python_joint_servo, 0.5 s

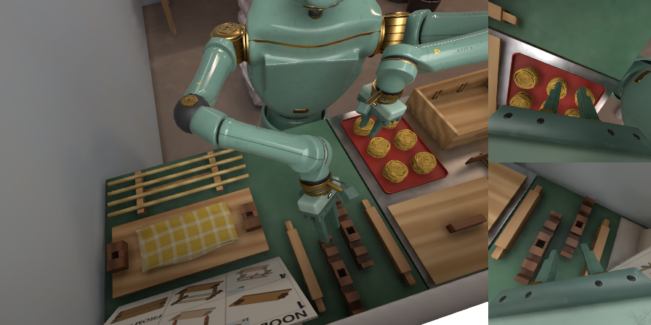R joints 116 19 -92 89 -133 76 0, 686 3 90, 52 27 -81, 74 -61 27, 44. L joints 145 43 -105 135 141 -95 51, 404 149 118, 2 -1 -100, -90 -43 -1, 30. Torso joints 119. Base. Camera 891 -143 731, -53 -8 -84, -2 100 -9
right.servo_j([2.024, 0.325, -1.607, 1.549, -2.314, 1.320, 0.001])
right.gripper.move(0.044)
left.servo_j([2.529, 0.752, -1.824, 2.361, 2.468, -1.656, 0.893])
left.gripper.move(0.030)
torso.move(0.119)
base.move(0.000, 0.000, 0.000)

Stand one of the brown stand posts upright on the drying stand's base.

right.servo_j([1.990, 0.035, -1.592, 1.350, -2.513, 1.377, 0.488])
right.gripper.move(0.048)
left.servo_j([2.531, 0.754, -1.823, 2.362, 2.470, -1.657, 0.892])
